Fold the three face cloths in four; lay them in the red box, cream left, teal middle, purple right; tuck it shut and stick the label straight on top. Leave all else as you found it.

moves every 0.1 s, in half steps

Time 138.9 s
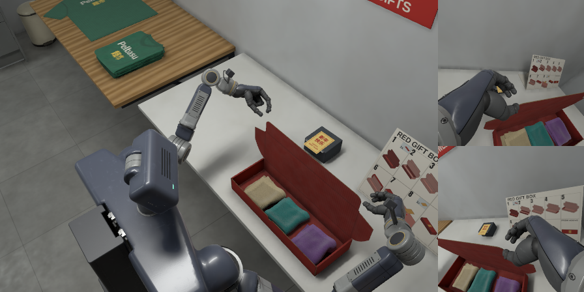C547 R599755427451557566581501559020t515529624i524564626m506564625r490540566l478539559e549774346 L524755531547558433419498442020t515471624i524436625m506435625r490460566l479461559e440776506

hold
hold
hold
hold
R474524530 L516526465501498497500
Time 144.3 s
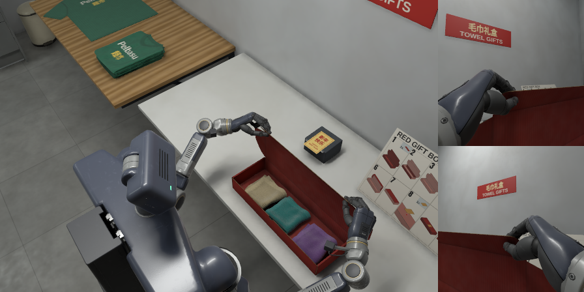C547 R585769435487537592553424538000t520544623i525555627m509553625r490543556l478542551e517805353 L526768514584537460448576461000t519457623i523445626m506449625r490457556l478458551e433806472

R491528497520498470500 L494528496522500472500t497476488
R491528497520498470500 L496528495522500472500
R492526496522500470500 L496528495522502472500t496476488i496521490m496511495
R493526498522500470500 L496526495522502472500
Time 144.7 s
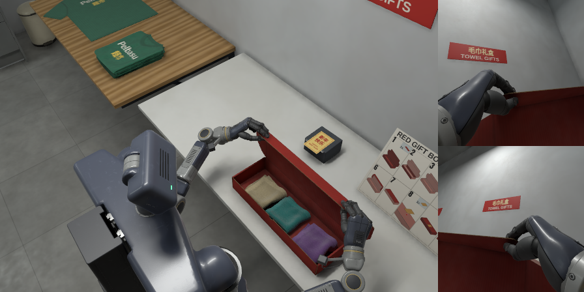C547 R584772434495523597534409524000t519543623i524554626m509553625r490543556l478542551e511808356 L525772514591524465467591476000t518458623i523447626m507447625r490457556l478458551e432808466

R493524498522498470500t496524488i494480491m496486492 L499524496520500472500
R493524498522498470500 L499524498520500472500i497519491m499514493
R497524499522498470500 L499524498522502470500
R500522500522498470500i493483492m499486492 L499522498524502469500m500515491e513490521
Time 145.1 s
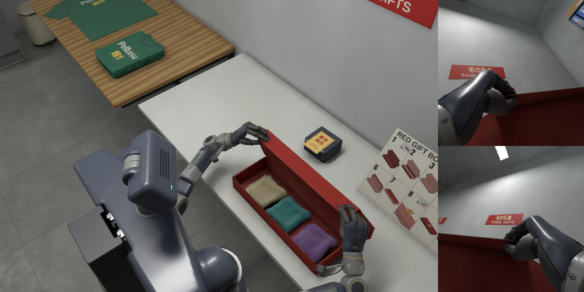C547 R583776434498507600511401507000t518542624i527552626m505553625r490543556l478542551e512807359 L525776513595507468490599492000t516458623i522447626m505447625r490457556l478458551e435808466

R500522500522498470500 L500522500522502472500
R500524500522500470500 L502522499522502472500
R503524501522500470500 L502520499522500470500t498475487m498513493
R503516501515498476500 L502514499518500477500
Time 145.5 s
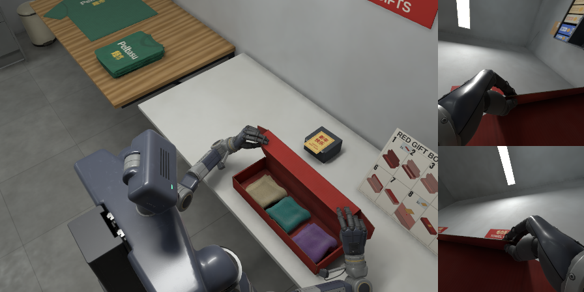C547 R583780434498491600489401491000t517541624i528551626m505554625r490543556l478542551e518804363 L525780513595491469512599508000t516459624i521448625m509447625r490457556l478458551e439805471

R500508500507498489500 L500506500t498474487i498516492m497512494
R499504498 L497502499501502497500
L497500499
hold
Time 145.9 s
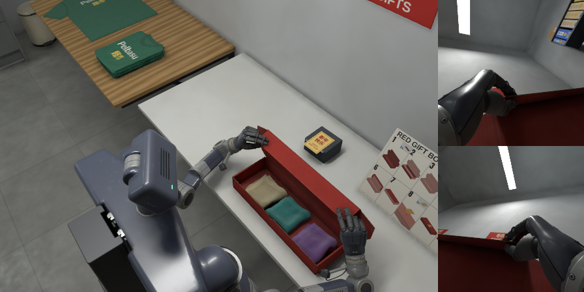C547 R583780434497489599486402489000t516541624i528551626m505553625r490543556l478542551e520803364 L525780513594489468515598510000t515459623i522448625m508447625r490457556l478458551e441804473

hold
hold
R495486497483500520500t499514495i495492497m500493497e475516476 L494484496486500521500t499486495i499508497m498507497
R491470492470498537500t501500500i500499500m500499500 L489468493473500540500t500501500i500501500m500501500
R489466491466498545500t500499500i501502500m500502500 L489462491468500544500t500501500i500498500m500499500
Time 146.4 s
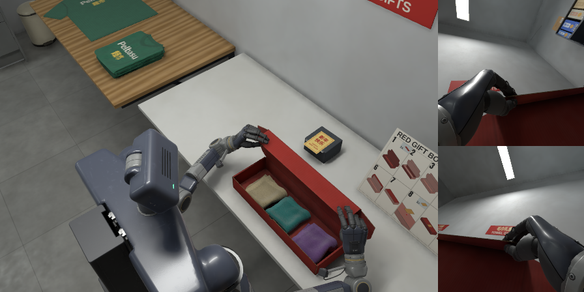C547 R583778434498500600500400500000t517540624i527552626m505554625r490543556l478542551e515806360 L524778513595501468499600500000t515460624i522448626m507447625r490457556l478458551e437807468

R494468496467500547500t500498500i502504500m500503500 L494466494466500543500t500502500i500497500m501497500
R498472501469500546500t499497499i500503499m500504499 L500472500466500543500t500503499i500495500m501495499
R501474502468500544500t499492500i500509500m500508500r500499502l500499501 L503474503466500545500t500508500i500489501m500491500r500501502l500501501
R502472499468500544500t499489500i497511499m501510500r500498506l501497503 L499472503466500545500t500510500i501486500m500489500r500503503l501502505
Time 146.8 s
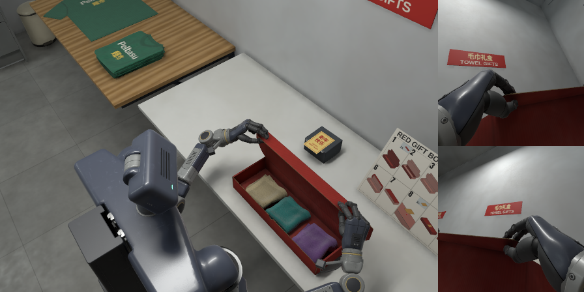C547 R582773434493524597534409525006t516537624i529557626m505558625r490543556l478542551e510808356 L524772513590525465466591476007t515464623i522442626m508442625r490457556l478458551e432809465

R503466491469500542500i496512499r500499504l500499504 L491466505469500540500i501491500r500502506l500501504
R503464465476500531500t499495500i497506499r500497504l500499503 L471464514476500529500m499496500r500501504l501502504
R508466442484500522500i498501500r500499505l500499506 L451466524483500520500i501500500l500501504
R526476437484504522500 L444476540482496523500t500501501r500500502l501501504
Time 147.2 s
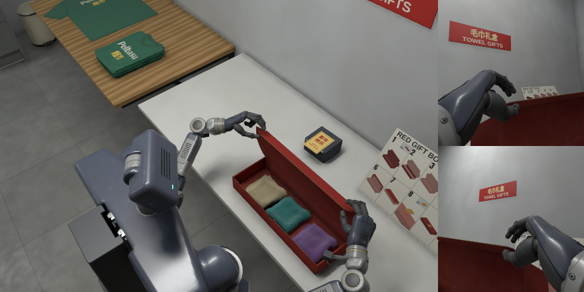C547 R583766427486539591554426540024t515528624i525567625m506566625r490540562l478540555e515806351 L518766516583539460446574460023t515472624i523433626m507434625r490459561l479461556e430807471

R544488441480510528500e543474463 L445488550480490530500r500500502e481482544
R553498449473518534500i499500500r500500502 L458498558476482535500m499500500r500500502
R555504457469524535500 L472504562475476538500r500500502l500500501
R556508465468524536500r500500501 L485508562476476542500r500500502
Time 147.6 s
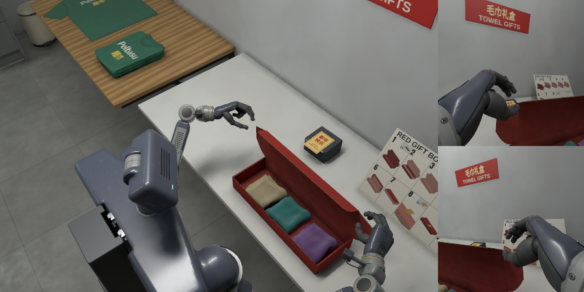C547 R595766415486552584575450544024t515528624i524567625m506566625r490540566l478539559e524800343 L509765529576552462436550441024t515473625i523434626m506434625r490459564l479461559e427802481

R552512472465522535500 L492512559476478544500r500500502
R542518488463512533500 L507518553480488547500
R535524503459498530500 L521524544482502548500
R528530520457482523500 L530530528490518545500
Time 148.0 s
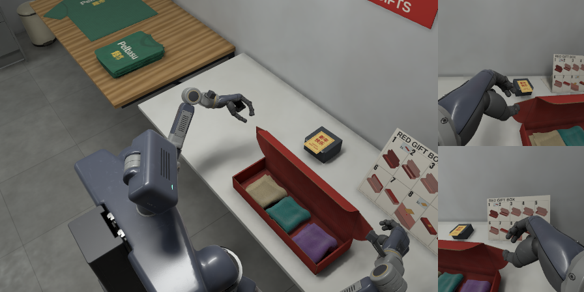C547 R605771411477570567587484546024t515528624i524567625m506566625r490540566l478539559e537787339 L510770541557570458430515430024t515473625i523434626m506434625r490459566l478461559e429790496

R523532530461472515500 L533534512499528540500
R511520520477480506500 L522520503501520523500
R499504504494494500500 L506504498
L494498496500500500500
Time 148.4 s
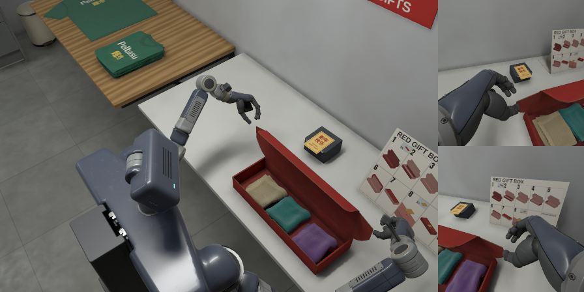C547 R608776415463579549580500559024t515528624i524567625m506566625r490540566l478539559e547776343 L514776543536579450419500441024t515473625i523434626m506434625r490459566l478461559e433781504

hold
hold
hold
R501502502 L502500499
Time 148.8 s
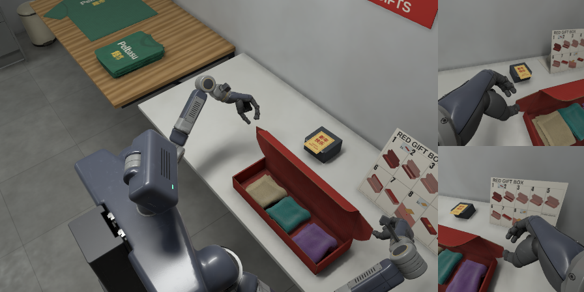C547 R607776415464579550581500559024t515528624i524567625m506566625r490540566l478539559e546777343 L514775542537579450420500441024t515473625i523434626m506434625r490459566l478461559e433781504

R501500502 L502500499
hold
R497498499 L499500498
hold
hold
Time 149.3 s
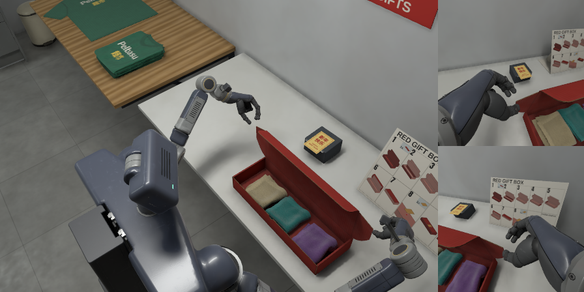C547 R608776415464579550581500559024t515528624i524567625m506566625r490540566l478539559e546777343 L514776542537579450420500441024t515473625i523434626m506434625r490459566l478461559e433781504

R486530521 L520530485500502500500
R476560542500502500500 L541560472
R478554537 L534554474
R485528520e490514503 L515528482
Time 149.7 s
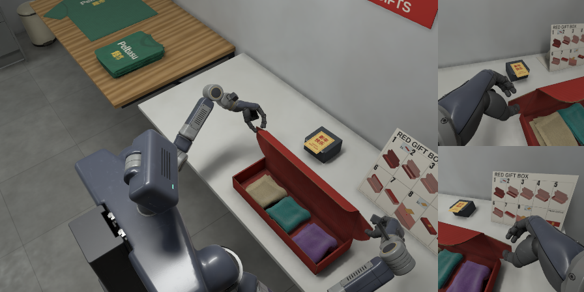C547 R604785422464579550581500558024t515528624i524567625m506566625r490540566l478539559e543783345 L520785538536579450419500441024t515473625i523434626m506434625r490459566l478461559e435785500

R490510508 L503510491
L498502494
hold
hold
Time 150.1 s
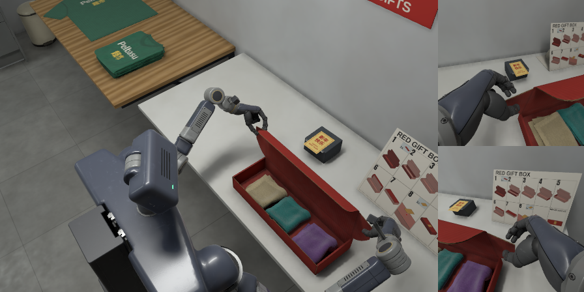C547 R603787423464579550581500558024t515528624i524567625m506566625r490540566l478539559e542783345 L521787537536579450419500441024t515473625i523434626m506434625r490459566l478461559e435787499

hold
hold
L496496499
R497496497 L495496497
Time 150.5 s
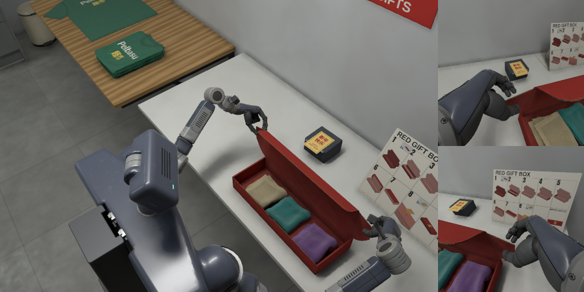C547 R603787423464579550581500558024t515528624i524567625m506566625r490540566l478539559e542783345 L521786537536579450419500441024t515473625i523434626m506434625r490459566l478461559e435787499

L495496497
L497498499
hold
hold
Rt500504500i500496500m501495500 Lt500494500i500506500m500505500
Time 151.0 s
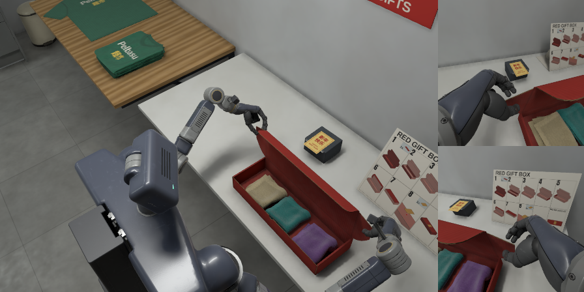C547 R603786423464579550581500558024t515528624i524567625m506566625r490540566l478539559e542783345 L521786537536579450419500441024t515473625i523434626m506434625r490459566l478461559e435787499

hold
Rm500495500 Lt500494499i500506499
Rt500503500i500496500m500495500 Lt500494499i500506499m500505500
Rt500503500i500496500m500495500 Lt500495500i500505500m500505500
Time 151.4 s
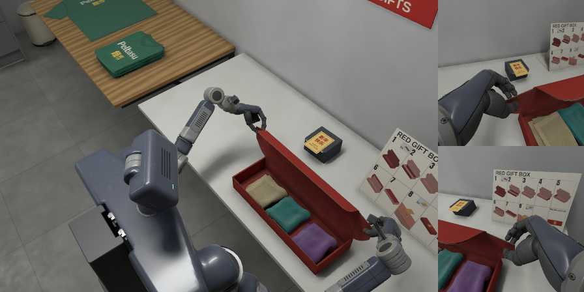C547 R603786423464579550581500558013t515532624i524562625m506560625r490540566l478539559e542783345 L521786537536579450419500441009t515465624i523442625m506440625r490459566l478461559e435787499

Rt500503500m500495500
Rt500503500i500496500m500495500 Lt500497500i500504500m500505500
Rt500503500i500496500m500495500 Lt500495500i500505500m500505500
Rt500503500i500496500m500495500 Lt500495500i500505500m500505500
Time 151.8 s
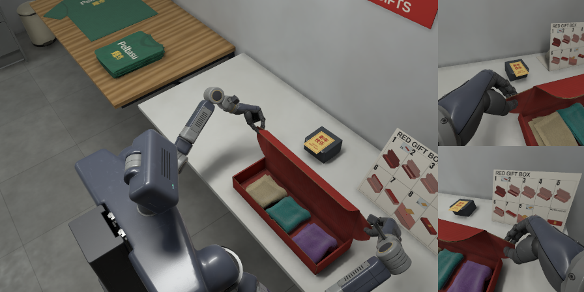C547 R603786423464579550581500558004t515536624i524557625m507554626r490540566l478539559e542783345 L521786537536579450419500441000t515461625i524446626m506446625r490459566l478461559e435787499

Rt500504500i500496500m500496500 Lt500497500m500504500
Rt500504500i500496500 Lt501491496i499504498m500504498
Rt499500500i500496500m500499499 Lt502479490i498509495m499509494r500500497l501499498
Rt500503499i499499500m499497499 Lt504469484i496514493m499513491
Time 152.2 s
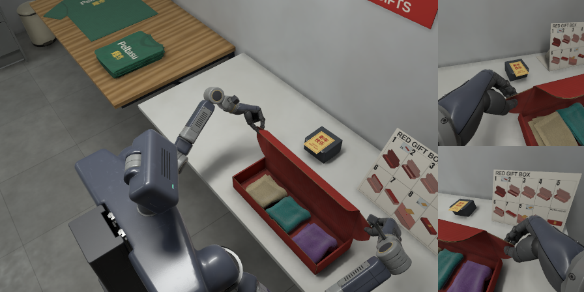C547 R603786422464579550581500558000t515537625i524553625m507552626r490540566l478539559e542783345 L521786537536579450419500441000t515460624i524448625m506447625r490459564l479461558e435787499

Rt501515494i498495497m499491495r500501498l501501498 Lt504471485r500500497l501499497
Rt503526489i497490495m498486493r500500497 Lr500500497l501500498
Rt504529486i497488494m499485491l501501497 Lt503472486l500500498
Rm497485491r500500497 Li498515493m496513493r500500497l500500498
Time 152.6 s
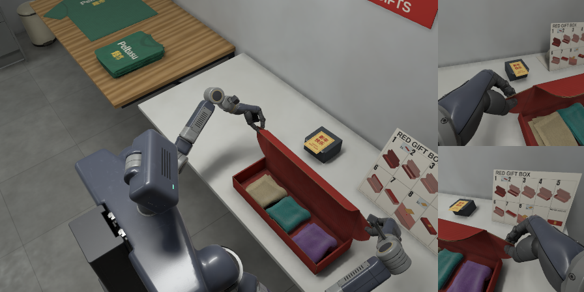C547 R603786423464579550581500558000t516540624i522552624m507551625r490540563l479540557e542783345 L521786537536579450419500441000t516459624i521448625m509448624r490459561l479460556e435787499

Ri498488495m496484491r500500497l500500498
Rr500500497l500500498 Lr500499497l500499498
Rt503527487r500500497l500500498
Lr500499497l500499498
Rr500501497l500501498
Lr499499498l500499498
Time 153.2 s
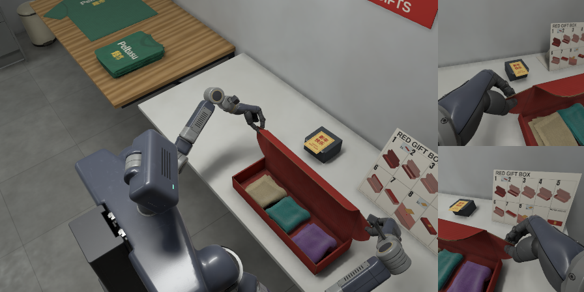C547 R603786423464579550581500558000t516540624i524551625m507550625r490541558l479541553e542783345 L521786537536579450419500441000t515459624i520448625m508448624r490458557l478459552e435787499

hold
R494498496500506500500i497489495r500501498l500501498 L495498497501494502500
R487498492499520503500 L487498492499480503500
R481498487497532505500 L482498485495468504500e480526479
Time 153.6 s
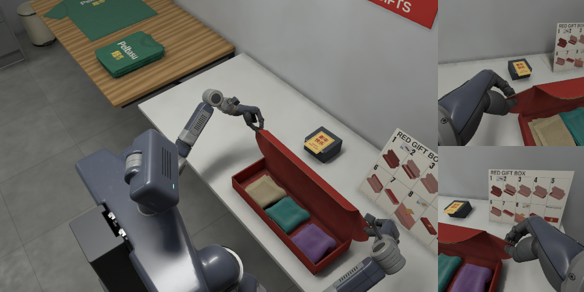C547 R602787422469579553587501550000t516540624i525551624m507551626r490542556l478542551e540785344 L519786536540579453426498433000t515459624i520448625m508448624r490458556l478458551e434789497

R479498488496536508500t503528486r499502499 L482498483495464504500m496514492r500499500
R479498492498536507500 L486498483495464504500
R479500494498536507500 L488498483495464504500
R478500497498536507500 L491500480493464504500
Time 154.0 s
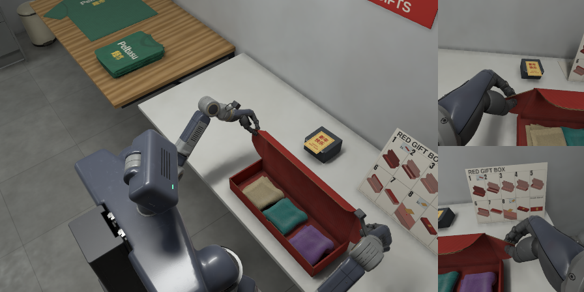C547 R598786420481579559597506523000t515540624i525550624m507551626r490543556l478542551e534791342 L517786534550579463448494415000t515459624i520449625m509448624r490457556l478458551e431794492

R477500499498536507500 L493500477493464504500i500513494m496515491
R477500501501536508500 L494500477492464502500
R476500504501536508500 L496500476492466502500
R476500504501536508500e493508511 L498500475492466502500t505472486i497511495m499514492
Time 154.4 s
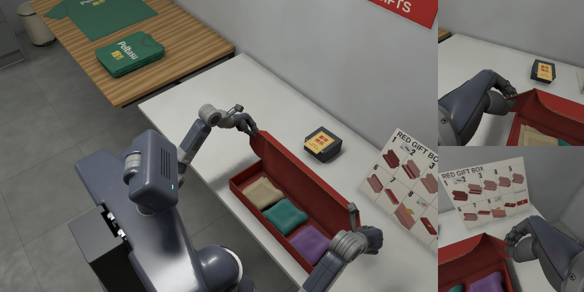C547 R595786420495578562599511495000t515539624i525550624m507551626r490543556l478542551e531795344 L515786530557578475474488404000t514459624i524449625m505447624r490457556l478458551e432798487

R477502506502536508500e496506514 L498502475492464501500
R475502508502536508500 L500502475494464500500i497510495m500513493
R476502510501534508500 L500504475492466501500i498512495m503511495
R478502511502534508500 L503504476492466501500
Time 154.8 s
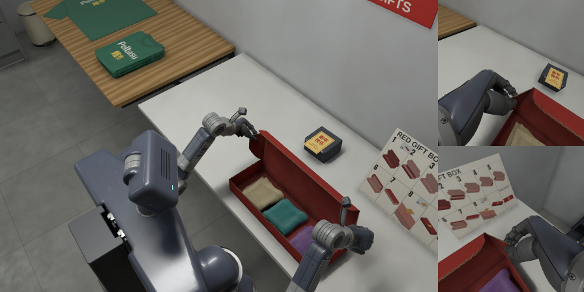C547 R591786421508577563593516468000t515539624i525550624m507550625r490543556l478542551e530796348 L515786526563577488501484401000t514459624i524448625m503447625r490457556l478458551e434800483

R479504513504536507500 L505504477492464501500
R480504515504536507500 L507504477491464499500i496512495m500513493e523496499
R482504514502536508500 L509502476491466499500e523494501
R482504516504536507500 L511502475493466498500e529492499
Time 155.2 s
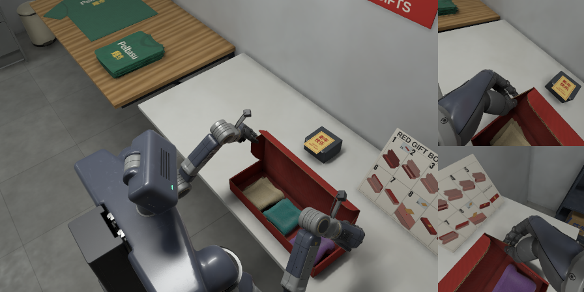C547 R588786423523576561579521443000t515539624i525550624m507551625r490543556l478542551e531796355 L516786522566575503528478407000t514460624i524448625m502447625r490457556l478458551e439800482

R482504516504534505500 L511504477493464498500i496512494m503512494
R483504518504534505500 L512504479493464498500
R485502520506536506500 L514504479492466496500
R489502516506530504500e511486534 L513502481492472496500i497514494m500514492
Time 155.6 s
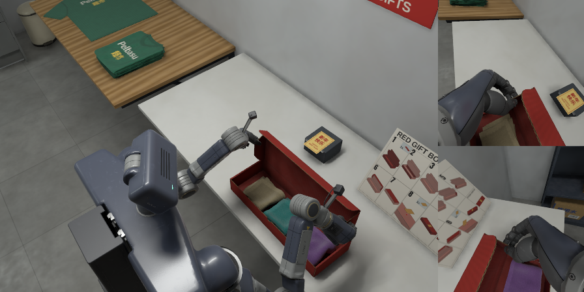C547 R586786426538574556560526425000t515538624i525550624m507551626r490543556l478542551e533795363 L518786519565574518552474419000t515459624i523447625m506446625r490457556l478458551e446799481

R491502511503514503500t504530486i496491496m498483490 L509502489496486499500
hold
hold
Li497513494m504514493
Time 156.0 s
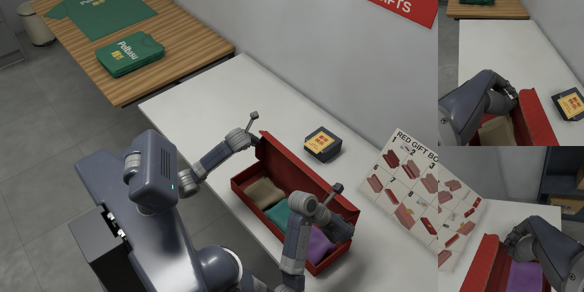C547 R585786426540574554557527422000t515538624i522550624m506551626r490543556l478542551e534794365 L518786519564574521556474421000t514460624i524448625m501446625r490457556l478458551e448798481

hold
R500502500500490500500t503519492i499494497m499489494 L501500497498510501500t502482493i498508497m502510495
R508500491496468499500t500503499i500499500m500498499 L494500508501532504500t499497499i499502499m497502499
R514500485493450498500t500499500i500501500m500501500 L489500518506550504500t498502500i499499500m496499500
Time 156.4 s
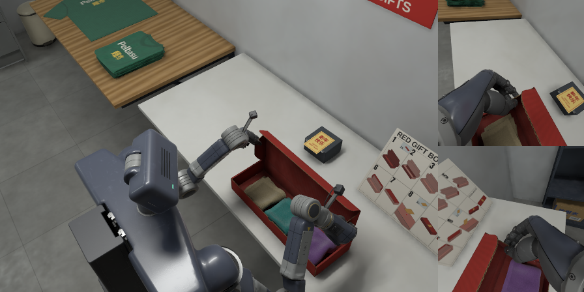C547 R586786425532575558568524431000t514537624i523551625m506551625r490543556l478542551e533795362 L518786521565575512544476414000t515461624i525447625m502446625r490457556l478458551e445798481

R517500482494444496500t500498500i500503500m500503500 L488498521508556504500t499503500i499498500m498497500
R520500483494444494500t500497500i500504500m500505501e489506447 L493498523508556504500t499503499i499496500m498495500e458504512
R521500487495446491500t500495500i500507500m500510500r500499501l500499501e495500451 L498500526509556503500t500506500i500492500m499493500r500501501l500501501e463500516
R523496488495448491500t500487500i500515500m500516500r500499502 L496498527509552503500t500514500i500484499m501485500r500500503l500500503
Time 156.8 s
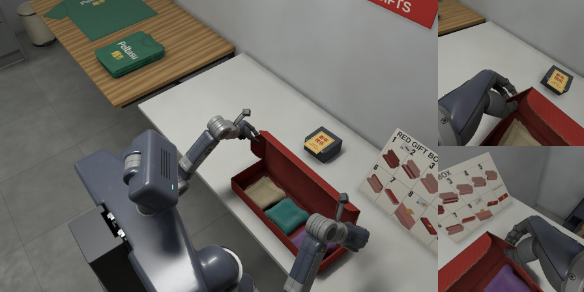C547 R590787422510577563592517464010t514533624i523557625m506558626r490543556l478541551e531796351 L517786525563577489504482402010t514466624i524441625m500440625r490458557l478459552e436800483

R525490481496452493500t500480500i500526500m500520500r500498506l501498505 L486490528509548501500t500521500i499477499m503479500r500501504l500501504
R524478469498460494500i501519501m500518500r500499504l501499503 L474478530508540499500i499481500r500502507l501503504
R514460460499474496500i501512501r500498507l501499506 L464460526504526501500t501511500i500490500m503490500l501502505
R508450460500482494500t501496500r500499505 L465450522506518498500i500497501m503497500r500501504
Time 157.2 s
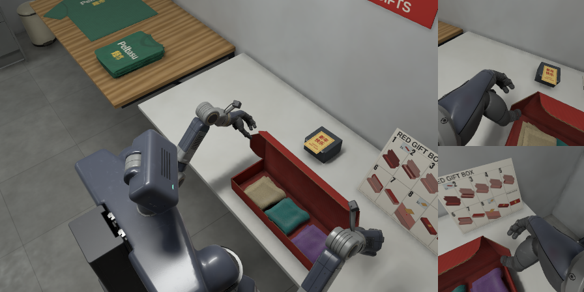C547 R594780415497578563599513489049t514515624i524579626m506578625r490540563l479540557e533793344 L511780531558578477479487403049t515485624i523421625m504421625r490460564l478461557e432797488

R506460468503474489500l500499504 L475462514511526494500r500500502
R508476480506464481500r500500502l500500502 L486476509515536489500r500500502l500500502
R507490489509458476500 L496488506520540483500
R505496496512458471500 L502496506523542480500
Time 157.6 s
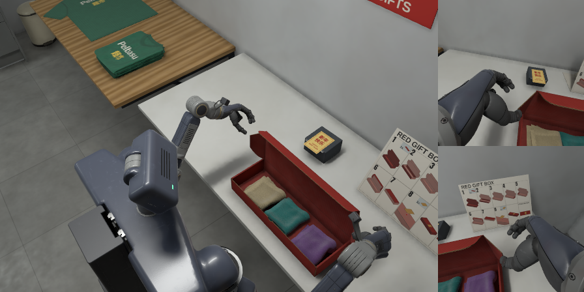C547 R596776412490576565598498518050t515514624i524579626m506579625r490540566l478539559e531793340 L509775533558576470452502412050t515486624i523420626m506421625r490460566l478461560e429796490

R504498501515458468500e473516488 L504498505525540475500l501500500
R504498501517460467500 L504500505527540472500
R506500500518460467500 L504500505527540474500
R506500504518460467500 L504500507527538474500
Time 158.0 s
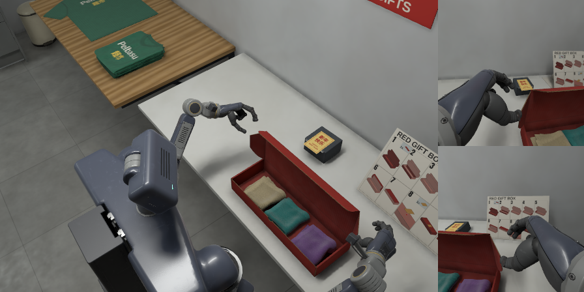C547 R597775412487570571584470544050t515514624i524579626m506579625r490540566l478539559e527796338 L510775534563570466431530434050t515486624i523420626m506421625r490460566l479461560e426799487

R506500506518462467500 L506500506527538472500
R506500506518462467500 L508500506526540470500
R506500506518462465500 L508500506526540470500
R509500508520462464500 L508500506527538472500
